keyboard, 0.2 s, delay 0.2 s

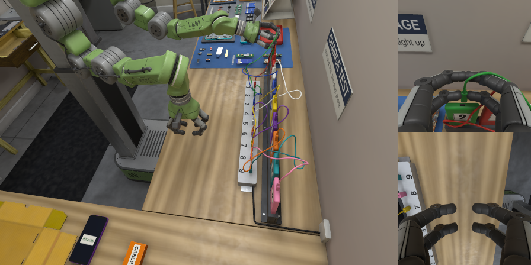R -113 599 480, 0 100 0, -98 0 18, 24, tips 19 -20 131, 18 20 131, -18 19 130, -18 -20 131. L 259 552 896, 94 29 -18, -19 0 -98, 0, tips 19 6 129, 18 -3 129, -18 -12 130, -18 11 130. Base. Camera 756, -11 78 61, 99 14 0

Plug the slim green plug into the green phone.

L> f3
